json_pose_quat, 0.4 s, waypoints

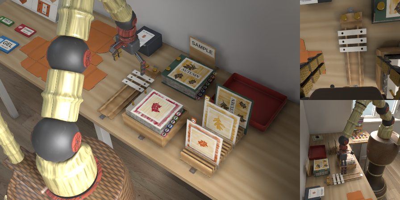R 608 268 922, 6 12 -99, -5 -99 -12, 132. Base. Camera -253 -620 2075, 49 45 -75, 61 -79 -8
{"arm": {"position": [0.608, 0.268, 0.922], "rotation": [0.059, -0.997, 0.029, -0.029], "gripper": 0.132}, "base": [0.000, 0.000, 0.000]}

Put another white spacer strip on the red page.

{"arm": {"position": [0.610, 0.270, 0.826], "rotation": [0.000, -1.000, 0.005, -0.003]}}
